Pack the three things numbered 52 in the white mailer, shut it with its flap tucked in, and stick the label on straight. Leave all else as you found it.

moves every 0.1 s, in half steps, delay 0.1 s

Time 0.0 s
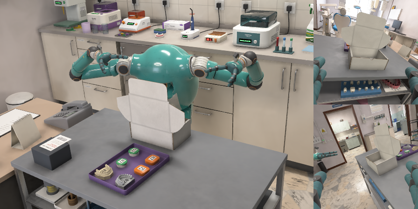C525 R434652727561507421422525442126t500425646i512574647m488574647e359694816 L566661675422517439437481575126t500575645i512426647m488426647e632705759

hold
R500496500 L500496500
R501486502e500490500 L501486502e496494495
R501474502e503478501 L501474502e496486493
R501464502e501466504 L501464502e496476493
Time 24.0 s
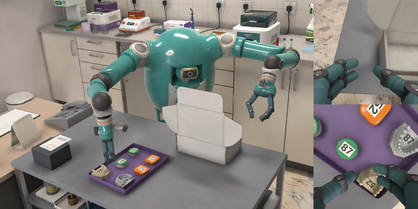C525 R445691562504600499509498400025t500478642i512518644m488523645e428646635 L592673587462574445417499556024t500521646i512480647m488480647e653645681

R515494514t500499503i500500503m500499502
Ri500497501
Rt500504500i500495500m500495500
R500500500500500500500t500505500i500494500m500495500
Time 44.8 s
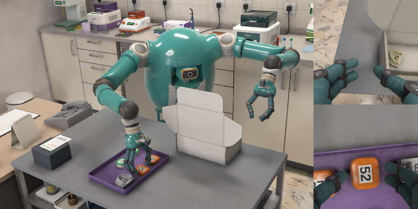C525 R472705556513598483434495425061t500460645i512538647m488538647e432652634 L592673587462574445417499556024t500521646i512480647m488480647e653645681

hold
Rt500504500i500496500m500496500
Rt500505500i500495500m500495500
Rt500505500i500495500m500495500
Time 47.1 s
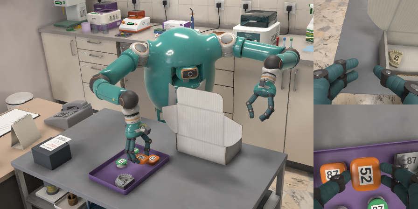C525 R473693562513598482433495426044t500469645i512530646m488531647e427646636 L592673587462574445417499556024t500521646i512480647m488480647e653644681

R514472601502502499500
R515474604
R517474604502502499500e457472535
R515474604502502499500
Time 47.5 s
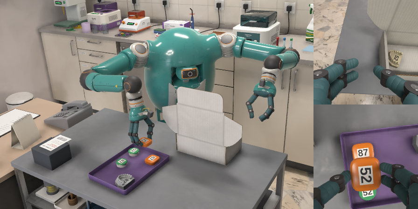C525 R476686583512598481433494426044t500469645i512530646m488531647e415642644 L592673587462574445417499556024t500521646i512480647m488480647e653645681

R516472606502502499500
R516472606
R518474601502502499500
R530474591
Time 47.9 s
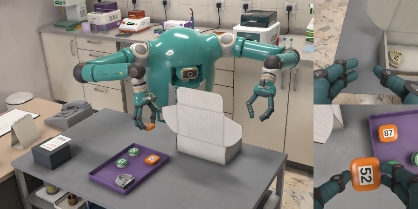C525 R480681606512597481432494427044t500469645i512530646m488531647e407636651 L592673587462574445417499556024t500521646i512480647m488480647e653645681

R544472576504502499500
R566470552
R586468533502502499500
R597470519
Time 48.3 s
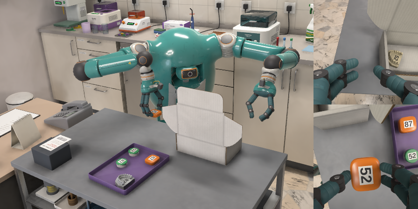C525 R489675622512598481430495428044t500469645i512530646m488531647e411635647 L592673587462574445417500556024t500521646i512480647m488480647e653645681

R597476506500502500500
R591490487e593498444
R581506465500502500500e575484461
R574524444e564492471
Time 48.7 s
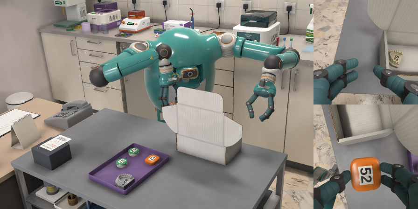C525 R510670623511598482429495429044t500469645i512530646m488531647e432636632 L592673587462575445417500556024t500521646i512480647m488480647e653645681

R567534430499502498500
R562536425499502498500
R555536429
R541528446
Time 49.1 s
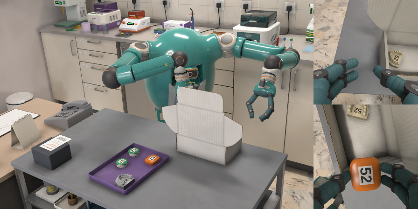C525 R525676610511598482428495431044t500469645i512530646m488531647e446637626 L592673587462574445417500556024t500521646i512480647m488480647e653645681

R527518466497502499500
R511508484
R503502495
hold
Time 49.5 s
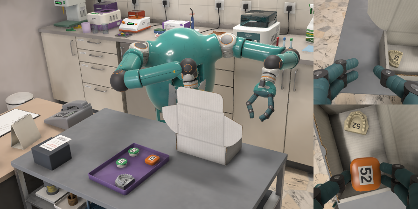C525 R532680601511598482427495431044t500469645i512530646m488531647e453640624 L592673587462574445417500556024t500521646i512480647m488480647e653645681

hold
R497514499
R497532497
R497554497
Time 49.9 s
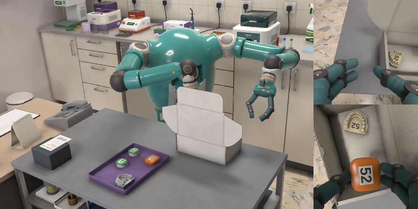C525 R531684601511598481427495431044t500469645i512530646m488531647e453641625 L592673587462574445417499556024t500521646i512480647m488480647e653645681

R497568499
R498576501e494534506
R501574502
R500558500
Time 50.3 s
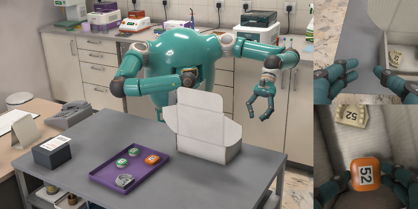C525 R531697601511598481427495431044t500469645i512530646m488531647e452647626 L592673587462574445417500556024t500521646i512480647m488480647e653645681

R500544500
R500526500
R501516502t500508499i500494499m500493498
Rt500503500i500498500m500498500
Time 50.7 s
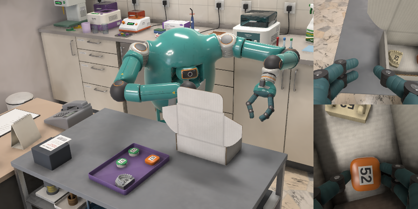C525 R531706600511598481427495432044t500469645i512530646m488531647e451652627 L592673587462574445417499556024t500521646i512480647m488480647e653645681

Rt500499500i500501500m500501500
Rt500498500i500502500m500502500
Rt500497500i500503500m500503500
Rt500497500i500503500m500503500
hold
Rm500502500
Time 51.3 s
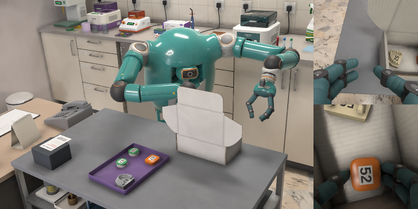C525 R531706601511598481427495431052t500465645i512534647m488534647e451653627 L592673587462574445417499556024t500521646i512480647m488480647e653645681

hold
hold
R500486500
R499466498
R501438497i500501500
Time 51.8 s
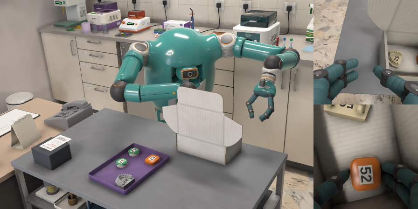C525 R531704601511598481427495432053t500464645i512534647m488535647e451651626 L592673587462574445417499556024t500521646i512480647m488480647e653645681

R500418500
R496412506502500499500e496450495
R489420516503504497500e487454498
R474440536506508492500
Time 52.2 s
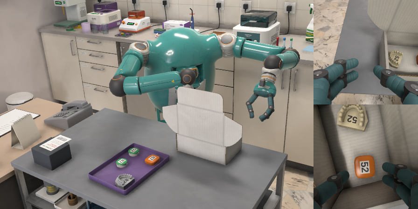C525 R531689601511598482427496431054t500464645i512535647m488535647e451644625 L592673587462574445417499556024t500521646i512480647m488480647e653644681

R460464557511510488500
R445480569513512483500
R434490574515510480500
R424496563512504479500
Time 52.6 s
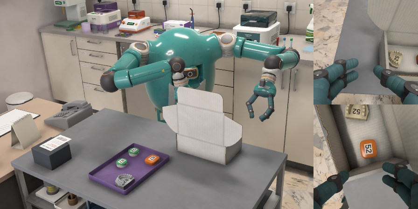C525 R522680612519597486423506437054t500464645i512535647m488535647e439641629 L592673587462574445417499556024t500521646i512480647m488480647e653645681

R418498544508498479500
R410500515504490480500
R410504488503482482500
R415514458499476485500
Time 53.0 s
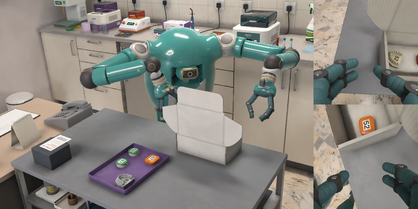C525 R505679622534594492426522437054t500464645i512535647m488535647e414640645 L592673587462574445417499556024t500521646i512480647m488480647e653645681

R421522439494474487500
R427528431489472493500
R430530428484470497500
R428528429482472502500
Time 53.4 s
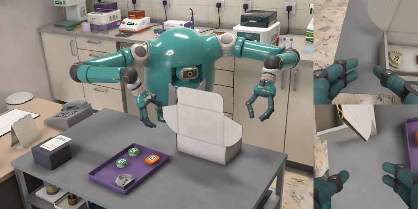C525 R487683611544590496441525423054t500464645i512535647m488535647e402638658 L592673587462574445417499556024t500521646i512480647m488480647e653645681

R424526434479476507500e490496514
R424520441476478510500
R430514447477482512500
R447508461482488510500
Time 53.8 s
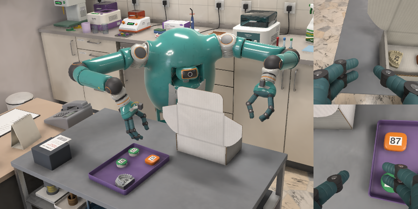C525 R471688596542590491457511410054t500464645i512535647m488535647e400639660 L592673587462574445417499556024t500521646i512480647m488480647e653645681

R465506476490492508500
R481504487495496504500
hold
hold
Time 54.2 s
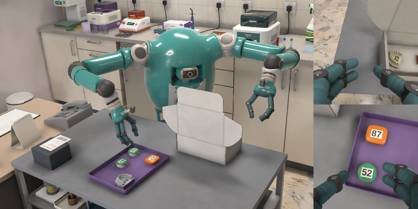C525 R462690590538591486463501407054t500464645i512535647m488535647e400638661 L592673587462574445417499556024t500521646i512480647m488480647e653645681

hold
hold
R500506500498494501500
R500514500498486501500
R500522500500480500500
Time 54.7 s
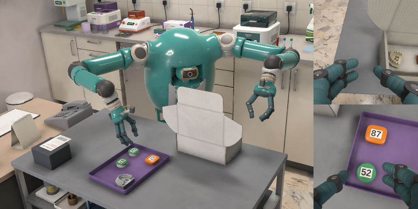C525 R462690590538591485464500407054t500464645i512535647m488535647e400638661 L592673587462574445417499556024t500521646i512480647m488480647e653645681

R499528498500476500500
R500534500500480500500
R500538500500486500500
R500538500
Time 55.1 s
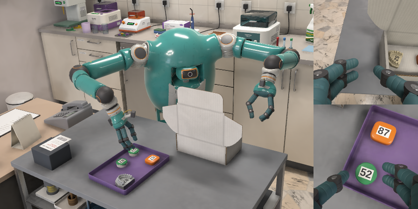C525 R462696590540591491479500402054t500464645i512535647m488535647e401643660 L592673587462574445417499556024t500521646i512480647m488480647e653645681

R498536501
R500526500
R500516500
R500508500
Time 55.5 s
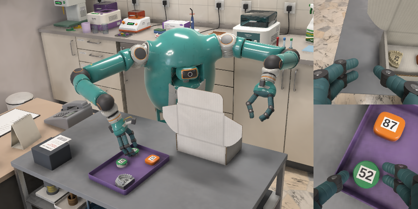C525 R462703590540591493482500402054t500464645i512535647m488535647e402647659 L592673587462574445417499556024t500521646i512480647m488480647e653645681

hold
hold
Rt500504500i500496500m500496500
Rt500505500i500495500m500495500
Rt500505500i500495500m500495500
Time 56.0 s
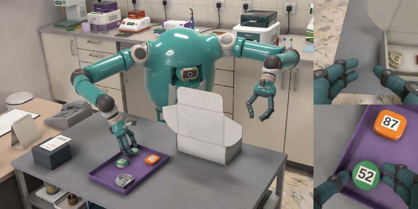C525 R462704590540591492482500402053t500464645i512534647m488535647e402647659 L592673587462574445417499556024t500521646i512480647m488480647e653645681

Rt500505500i500495500m500495500
Rt500505500i500495500m500495500
Rt500505500i500495500m500495500
Rt500502500i500499500m500498500
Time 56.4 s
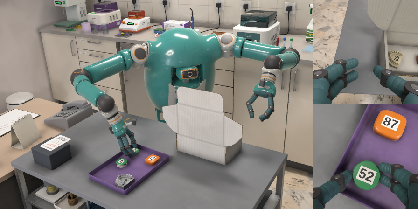C525 R462704590540591492482500402042t500470646i512529647m488529647e402647659 L592673587462574445417499556024t500521646i512480647m488480647e653645681

Rt500506499i500496499m500495499
Rt500511497i500493498m500492498
Rt500512497i500492498m500491498
Rt500512497i500491498m500490498
Rt500512497
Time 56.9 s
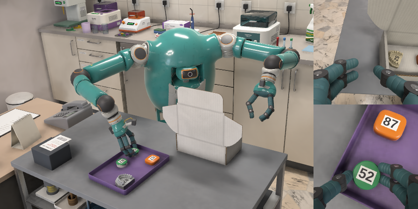C525 R462704590540591492482500402039t500471646i512528647m488528647e402647659 L592673587462574445417499556024t500521646i512480647m488480647e653645681

hold
Ri500491498
hold
R500498500
R500488500
R500472500
R506454504501502502500
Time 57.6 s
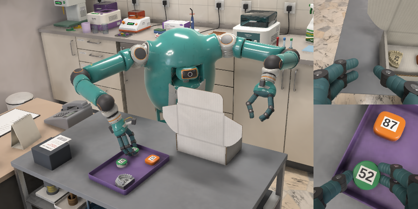C525 R462703590540591492482500402039t500471646i512528647m488528647e402647659 L592673587462574445417499556024t500521646i512480647m488480647e653645681

R513440513503504501500
R527442531506508504500
R544454551511512507500
R557466564513518508500e503472495
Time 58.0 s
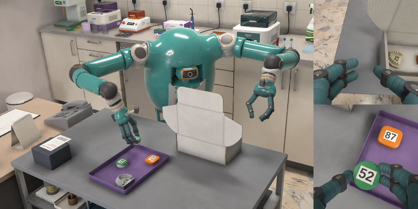C525 R467691595537593493477502403039t500471646i512528647m488528647e401641659 L592673587462574445417500556024t500521646i512480647m488480647e653645681

R563470572513520506500e506478492
R569472574511522507500
R570474574508524506500
R572474571508526504500
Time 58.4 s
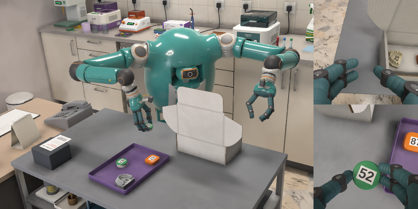C525 R481685611531595496462508408039t500471646i512528647m488528647e402637658 L592673587462574445417499556024t500521646i512480647m488480647e653645681

R572476567507528502500
R579476554504530501500
R585478535500530500500
R592480512500530500500
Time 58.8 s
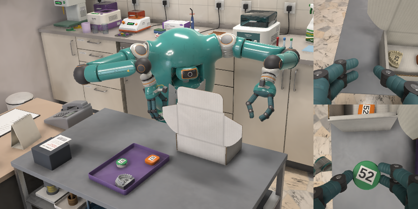C525 R497679624528596492443510418039t500471646i512528647m488528647e409638650 L592673587462574445417500556024t500521646i512480647m488480647e653645681

R597482494500530500500
R599480480498528501500
R594480471496524501500
R585484457495522504500
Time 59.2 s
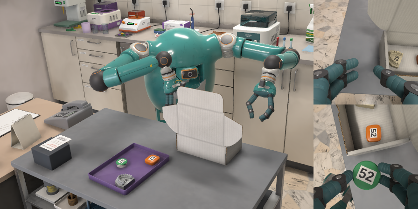C525 R518675621525596485427509432039t500471646i512528647m488528647e429642634 L592673587462575445417500556024t500521646i512480647m488480647e653645681

R574492442493520504500e586486468
R560504428490516501500e563492479
R551514418487510498500
R545524418486506496500
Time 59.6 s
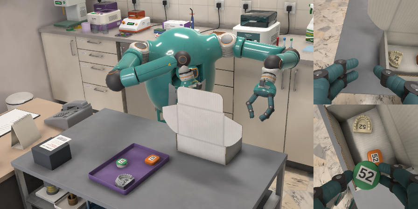C525 R533674608520595477419503442039t500471646i512528647m488528647e448639626 L592673587462575445417499556024t500521646i512480647m488480647e653644681

R543522425484504495500
R534520445486502496500
R522514463491500497500
R509508482
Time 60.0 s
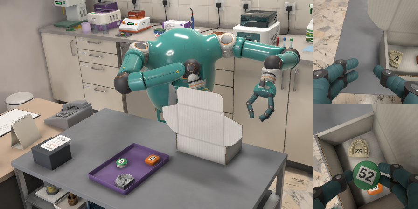C525 R542679594522592468417500444039t500471646i512528647m488528647e457642624 L592673587462574445417500556024t500521646i512480647m488480647e653645681

R500504494497500499500
R499500498497500499500
hold
R500502500
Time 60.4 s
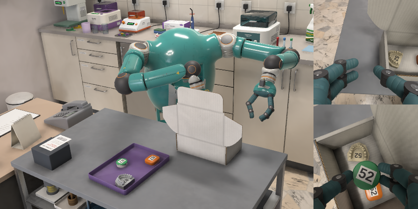C525 R543679592522591466417499444039t500471646i512528647m488528647e458643624 L592673587462574445417500556024t500521646i512480647m488480647e653645681

R502514499
R502530499
R502552499499500498500e497522503
R502568499
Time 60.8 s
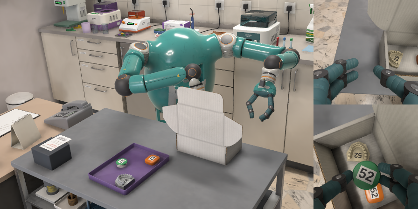C525 R543684592522591466417500444039t500471646i512528647m488528647e458645624 L592673587462574445417499556024t500521646i512480647m488480647e653645681

R503574501
R501574502
R500558500
R500540500
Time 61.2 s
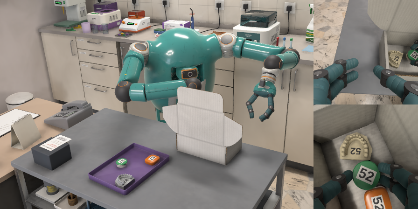C525 R543700592523591466417500444039t500471646i512528647m488528647e457653626 L592673587462574445417499556024t500521646i512480647m488480647e653645681

R500524500
R500516500t500509498i500493499m500493498
Rt500503500i500498500m500497500
R500502500t500499500i500501500m500501500
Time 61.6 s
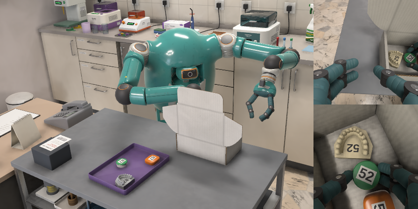C525 R543705591523591466417500444040t500471646i512528647m488528647e457657627 L592673587462574445417500556024t500521646i512480647m488480647e653645681

Rt500498500i500502500m500502500
Rt500497500i500503500m500503500
Rt500497500i500503500m500503500
hold
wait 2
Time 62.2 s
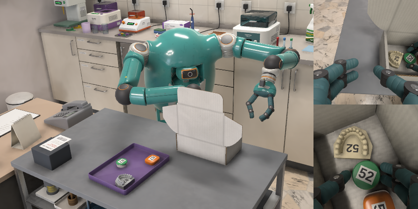C525 R543705591523591466417500444048t500467646i512532647m488532647e457657627 L592673587462574445417499556024t500521646i512480647m488480647e653645681

hold
R500486500
R500468500e501478496
R500446500e502464493
R500430500e503460491
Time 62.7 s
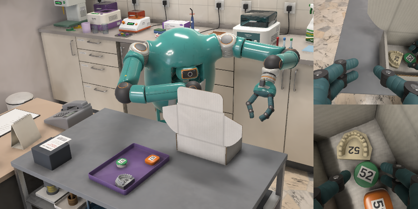C525 R543700591523591466417500444048t500467646i512532647m488532647e457655626 L592673587462574445417500556024t500521646i512480647m488480647e653645681

R503422501e508460491
R506424506e512460492
R515438520
R524462534
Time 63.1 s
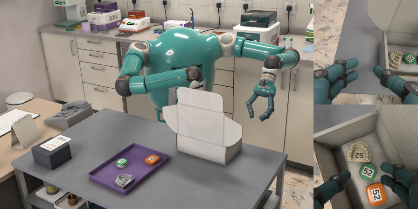C525 R544684593523591465417500444048t500467646i512532647m488532647e458646624 L592673587462574445417500556024t500521646i512480647m488480647e653644681

R524480534
R519494527
R511500515
R504502505
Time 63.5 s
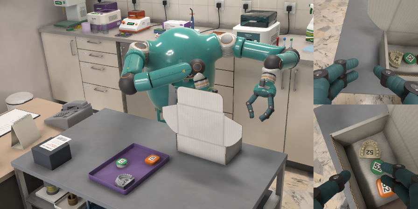C525 R549680600523591466417500444048t500467646i512532647m488532647e462644624 L592673587462574445417499556024t500521646i512480647m488480647e653645681

hold
hold
R500498500 L500498500
R500482500498502501500e508508506 L500482500e498492501
R500460500e514512517 L500458500497500499500e493474504
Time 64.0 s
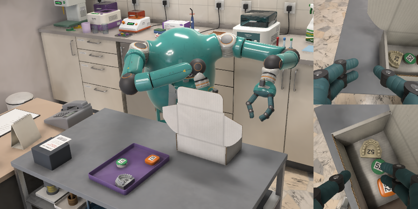C525 R549679600523591465417500444048t500467646i512532647m488532647e463644624 L592672587462575445417499556024t500521646i512480647m488480647e653645681

R502444499497500499500e517502526 L501442502496500499500e490458509
R500440500497500499500e519494532 L501440502e489452510
R500448500498500501500e522494535 L500448500e484452509
R502462499e521496539 L500464500e482456510
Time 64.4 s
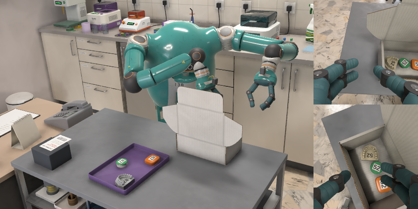C525 R549667600523590464417499445048t500467646i512532647m488532647e466644628 L592659587462573443417501556024t500521646i512480647m488480647e651636682

R502484499503500501500e519502546 L500488500503500501500e479466513
R500508500504500501500e521524539 L499512498504500501500e484486508
R500514500e513526521 L499518498
Re505518503
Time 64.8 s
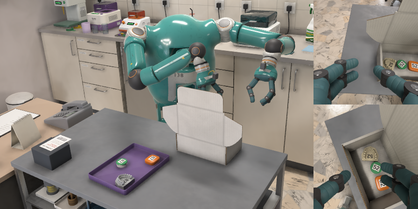C525 R549664600523591466417500444048t500467646i512532647m488532647e471644637 L592657587462574445417500556024t500521646i512480647m488480647e647629685

R501492497
hold
hold
B500501499
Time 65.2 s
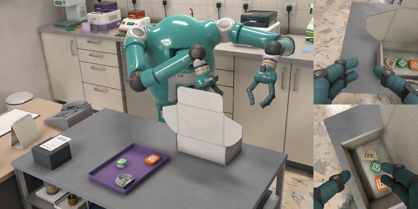C525 R549665600523591466417500444048t500467646i512532647m488532647e472647638 L592658587462574445417500556024t500521646i512480647m488480647e647630684

B501504497
B501507494
B502510491
B502513489
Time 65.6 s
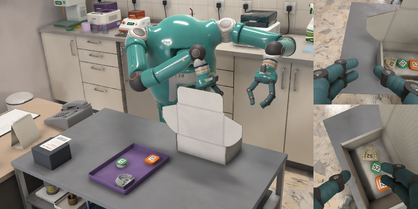C525 R549665599522591465416500445048t500467646i512532647m488532647e472647638 L592658586461574445418500557024t500521646i512480647m488480647e648630683

B503516487
B504519484
B504522482
B504524480
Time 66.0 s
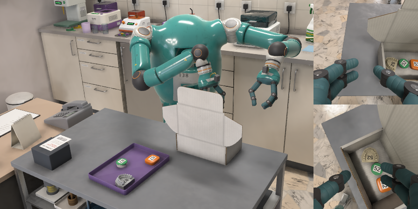C525 R551665598521591464414500449048t500467646i512532647m488532647e476647640 L593658583459574447421500561024t500521646i512480647m488480647e653630678

B505526478
B506528476
B506531475
B506533473
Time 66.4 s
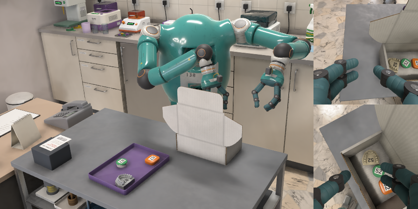C525 R554665596518591463411500455048t500467646i512532647m488532647e481647643 L594658578456574450425500566024t500521646i512480647m488480647e660630669

B507534472
B507535470
B507536469
B507537468
